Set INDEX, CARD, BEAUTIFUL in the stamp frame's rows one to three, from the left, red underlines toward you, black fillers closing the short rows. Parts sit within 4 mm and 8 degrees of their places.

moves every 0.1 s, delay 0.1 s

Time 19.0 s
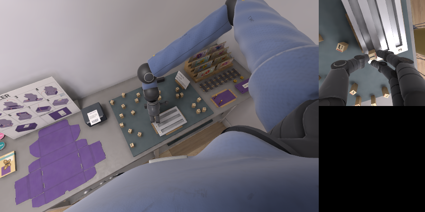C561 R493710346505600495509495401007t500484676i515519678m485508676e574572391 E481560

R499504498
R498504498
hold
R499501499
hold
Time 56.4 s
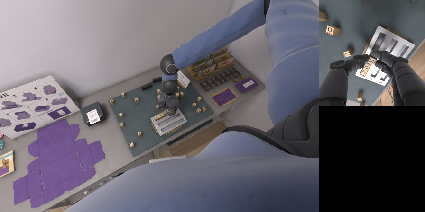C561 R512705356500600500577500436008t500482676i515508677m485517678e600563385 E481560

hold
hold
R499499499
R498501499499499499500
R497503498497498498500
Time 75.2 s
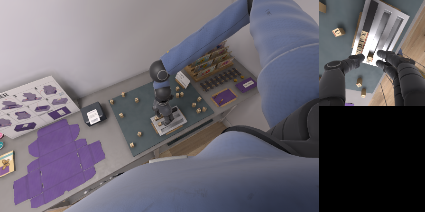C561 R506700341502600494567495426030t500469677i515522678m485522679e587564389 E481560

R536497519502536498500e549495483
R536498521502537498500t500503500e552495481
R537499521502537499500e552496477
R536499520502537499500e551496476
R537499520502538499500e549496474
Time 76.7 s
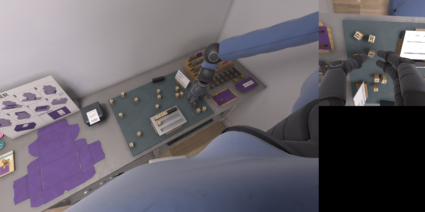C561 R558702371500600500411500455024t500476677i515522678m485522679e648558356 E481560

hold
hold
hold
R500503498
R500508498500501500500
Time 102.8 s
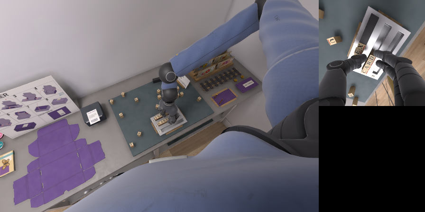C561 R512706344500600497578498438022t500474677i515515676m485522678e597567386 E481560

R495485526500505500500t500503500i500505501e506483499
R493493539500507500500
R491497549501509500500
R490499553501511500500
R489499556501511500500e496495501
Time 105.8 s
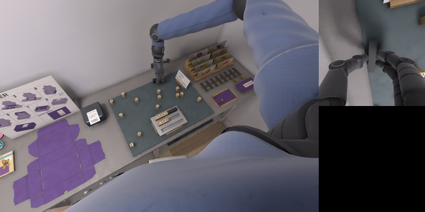C561 R498712427500600500532500405019t500479677i515520678m485520678e581566390 E481560

Rt500502499i500499500m500499500
Rt500506497i500498498m500497498
R499498499t500509497i500496498m500495498
R501494495t500509497i500495498m500494498
R503488489500499500500i500494498m500494498
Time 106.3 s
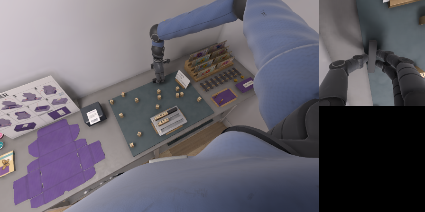C561 R498712427500600500532500405016t500480676i515519678m485519678e581566390 E481560

R508477475500498500500
R513468460500497500500e528482495
R518470448500497500500e535483492
R520479440500496500500e533488491
R522489436499496500500e533496489
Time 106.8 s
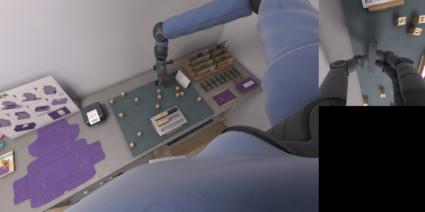C561 R503701411500600500536501407016t500481676i515519678m485519678e593559388 E481560

R522496436498496500500e529501489
R521500437498496500500e526505489
R521501436499496499500e524507490
R521499436499496499500e523507490
R521499437499496500500e520505490
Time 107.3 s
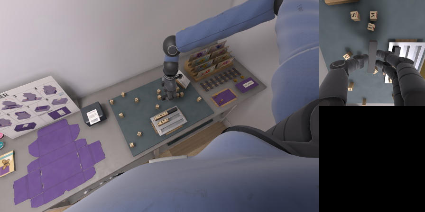C561 R516699374500600500543500410016t500481676i515519678m485519678e610560381 E481560

R519500444499496500500
R515503454499497500500
R509511469499498499500
R504517484
R501514494
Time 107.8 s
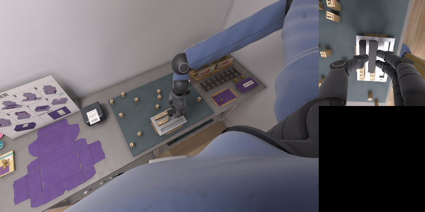C561 R524701351499600500548500412016t500481676i515519678m485519678e615564379 E481560

R500509497
hold
hold
hold
R498500499
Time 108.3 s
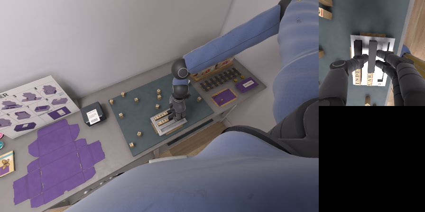C561 R524706350500600499548499412016t500481676i515519678m485519678e614567379 E481560

R496501499499500500500
R495501498
R497501498
R499502498
R500503498
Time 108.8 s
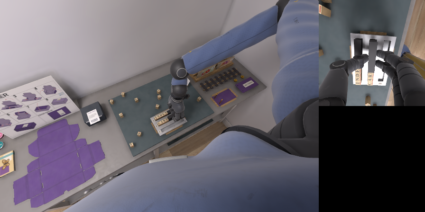C561 R523707349500600498548498412016t500481676i515519678m485519678e613568379 E481560

R499504498
R499504499
R499502499
hold
hold
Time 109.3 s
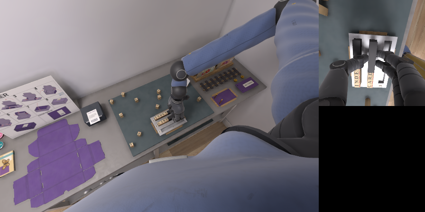C561 R523709349500600498548498412016t500481676i515519678m485519678e612570379 E481560

R500499499t500506498i500495498
Rt500502499i500498499m500498499e501496500
Rt500499500i500501500m500501500
Rt500498500i500502500m500502500
Rt500497500i500503500m500503500
hold
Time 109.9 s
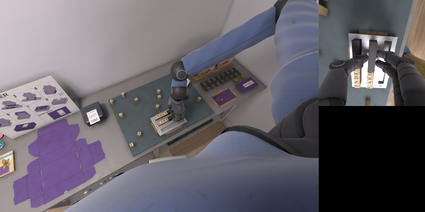C561 R523709349500600498548498412019t500479676i515521678m485521678e612569380 E481560

hold
Rt500498500i500499500
Rt500498500i500499500
Rt500497501
R499497499t500497501
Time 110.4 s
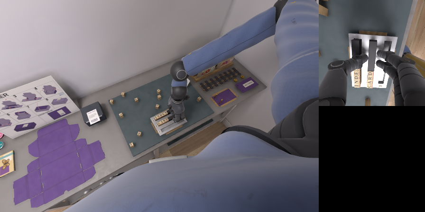C561 R523709349500600498548498412021t500478676i515522678m485522678e612569380 E481560

R498494499
R498490498
R491482494500502500500
R482475489500504499500
R467479481500507499500i500501500
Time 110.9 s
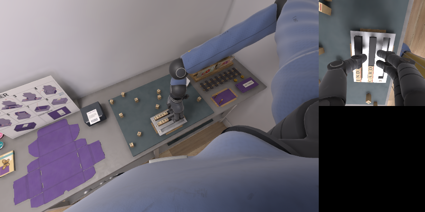C561 R520704348500600498546498411024t500476677i515522678m485522678e611567380 E481560

R454489473501510499500e446507521
R446496468501512500500e431512520
R443498467501513500500
R442498467500513500500
R444499467500513500500e428515507
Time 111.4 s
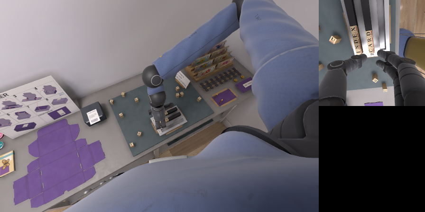C561 R495699333500600499527499404024t500476677i515523678m485522678e579570390 E481560

R449501469501512500500e432514503
R456502474501510500500e444513499
R470504481500506501500e466511497
R485505490500503501500e486509497
R495504496
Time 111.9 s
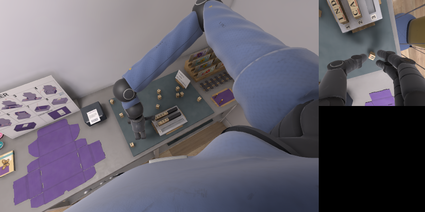C561 R473701321500600500510500401024t500476677i515523678m485522678e545577392 E481560

hold
R499499499500500500500
hold
hold
R498502499
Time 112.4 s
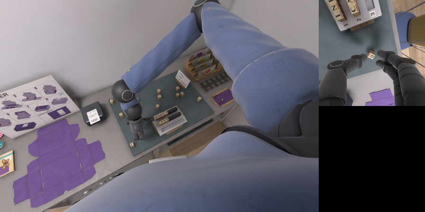C561 R472701320500600500510500400024t500476677i515523678m485522678e543579391 E481560

R497507500500501500500
R497512500
R498516500t500503500i500498500m500497500
R499516499t500505500i500495500m500495500
R500514498t500506500m500495500
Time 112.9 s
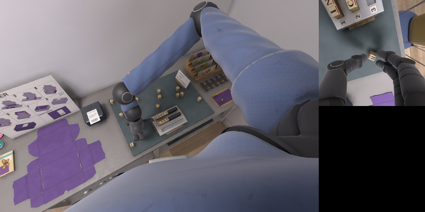C561 R471708321500600499509499400022t500477677i515522678m485521678e543582390 E481560

R499509499t500505500i500495500m500494500
R499504498t500505500i500495500m500494500
Rt500500499i500495500m500499499
Ri500495500m500500499
R500499499t500500499i500495500
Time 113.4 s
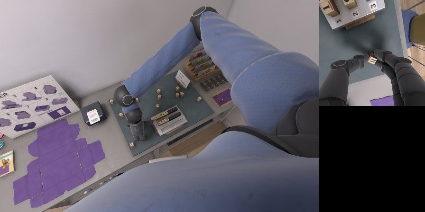C561 R471711321500600500509500400013t500481677i515514678m485518679e544586389 E481560

Ri500495500
Rt500500501i500495500
Rt500501500i500500499m500498500
Rt500504499i500499499m500496499
R500495499500502500500t500505498i500499499
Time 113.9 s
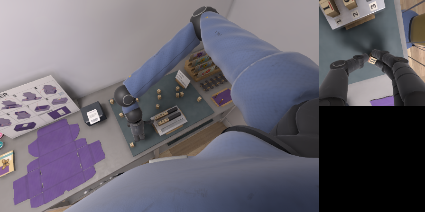C561 R471711321500600500509500400010t500481677i515509677m485518679e544586389 E481560

R502490499500505500500t500506498i500498499m500495498
R507480500501513500500
R511471501500523500500t500504499m500494498e514480505
R515472502500532500500i500499500e515470508
R518479503500538500500e514469507
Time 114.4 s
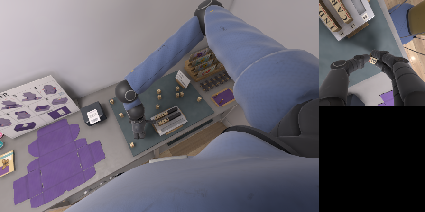C561 R475702321499600500483500402008t500483676i515507676m485518678e547581391 E481560

R520489503500540500500e521482504
R520495503499541500500
R520499502499541500500
R520499502499540499500
R519499503500540499500e530502499
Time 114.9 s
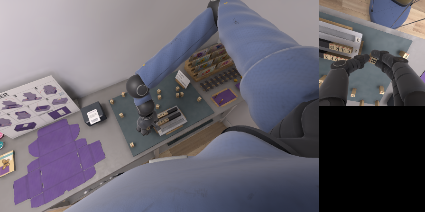C561 R486698323499600499420499440007t500483676i515507677m485518678e558575392 E481560

R518499502500541500500e529501497
R519499502500541500500e532502496
R520499502500540500500e534503495
R520500502500541500500e534502495
R519500502500540500500e534501495
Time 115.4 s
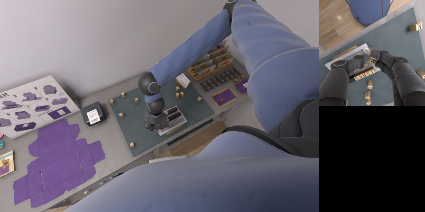C561 R498698325499600500402499521007t500483676i515507677m485518678e576576390 E481560

R517505502500536500500e531505493
R515511502499532500500e529508491
R510512501500522500500e522509493
R505508500500511500500
R501504499500505500500
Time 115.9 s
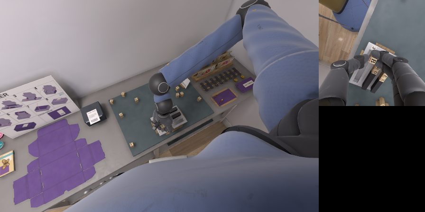C561 R504703327499600499422499563007t500483676i515507677m485518678e586579387 E481560

hold
hold
R501500498501498500500
R502502497501497501500
R502502497501498502500
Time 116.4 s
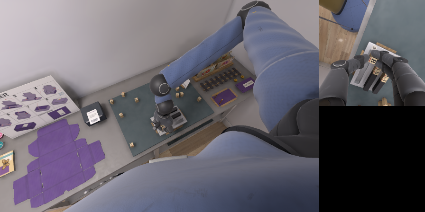C561 R505704327499600500423499564007t500483676i515507677m485518678e587580387 E481560

R501502497501498501500
hold
hold
hold
R500500499
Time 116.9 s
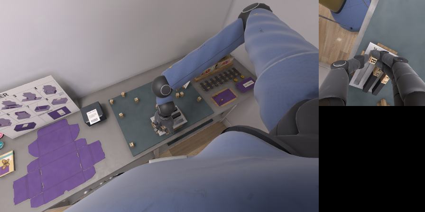C561 R505705326497600501422497562007t500483676i515507677m485518678e589582386 E481560

R500502498501500500500
R499504498
R498505498
R498505499
R498504499
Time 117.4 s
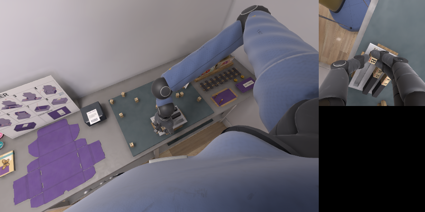C561 R505707326497600501422497562007t500483676i515507677m485518678e588583385 E481560

R498503498
hold
R499500498
hold
hold
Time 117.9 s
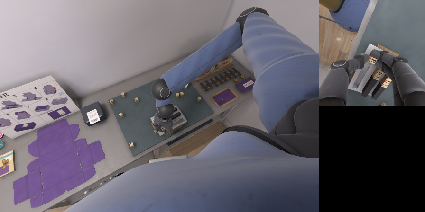C561 R505709326497600501422497562007t500483676i515507677m485518678e588585385 E481560

Rt500503499m500495499
Rt500501500m500498500
Rt500499500i500501500m500501500
Rt500498500i500502500m500502500
Rt500497500i500504500m500503499
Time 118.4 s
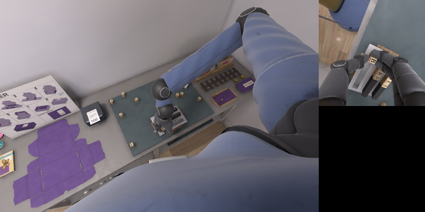C561 R505709326497600501422497562009t500481677i515507677m485519679e588585385 E481560

Rt500496499i500505500m500504499
Rt500497500i500511501
Ri500510501
Ri500508501
R499498499m500502501
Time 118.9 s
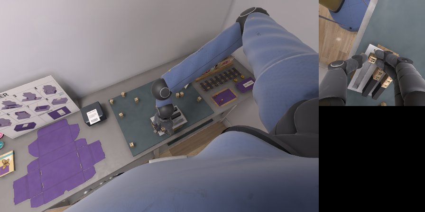C561 R505709326497600501422497562020t500477677i515518677m485522678e588585385 E481560

R499497499
R499494499m500502501
R499489499t500499500i500502500m500503500
R497481500500499499500m500500499
R492475503500496499500m500499499e493479507
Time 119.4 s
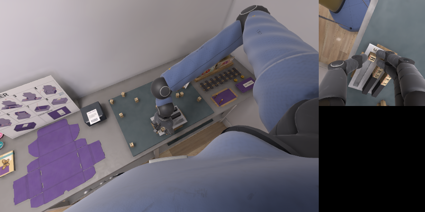C561 R504706326497600501422497562023t500477677i515521678m485524678e588583385 E481560

R480480510500489499500m500498500e486480509
R468490518501483499500e476486509
R457496524501477499500e470490509
R450498528500473499500e465490508
R448499529500471499500e463490507
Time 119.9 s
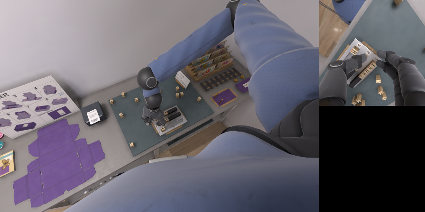C561 R489699335498600501407498536023t500476677i515522678m485523678e575575390 E481560

R447498530501471499500e462491506
R447497530501471500500e462490504
R447498529500471500500e462489503
R447499530501470500500
R447499530501471500500
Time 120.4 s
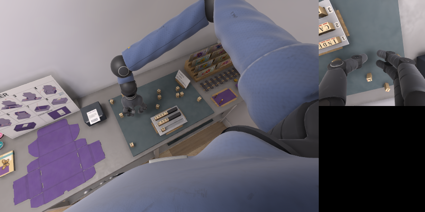C561 R461699352499600500402499482023t500476677i515522678m485523678e552569393 E481560

R447499530501471500500
R449498529500471500500e456489496
R448498530500470500500e455486495
R448498529501471500500
R453500526501474500500
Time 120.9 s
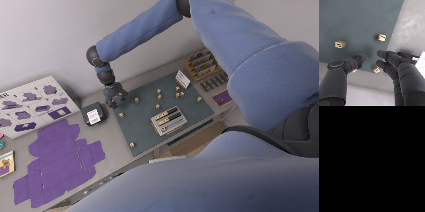C561 R433699369500600499426500433023t500476677i515522678m485523678e528563391 E481560

R460501522501478501500
R474504514501485501500
R487506507501492500500
R496504502
hold
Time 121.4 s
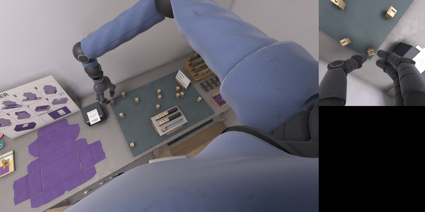C561 R418702378501600500449500414023t500476677i515522678m485523678e512562388 E481560

hold
R499503501
R498509503
R498514503
R498517501t500504500i500497500m500496500e496511497
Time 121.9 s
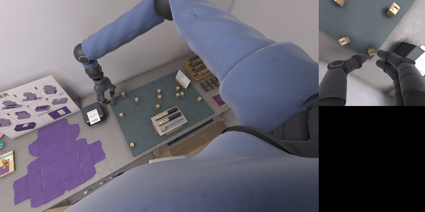C561 R417705379500600500449500414023t500476677i515522678m485523678e511564387 E481560

R499517499t500505500i500496500m500495500e496511497
R500513499t500505500i500496500m500495500e497511497
R500508499t500505500i500496500m500495500e499508498
Rt500501500i500496500m500495500e499505499
R499501498i500501500m500495500
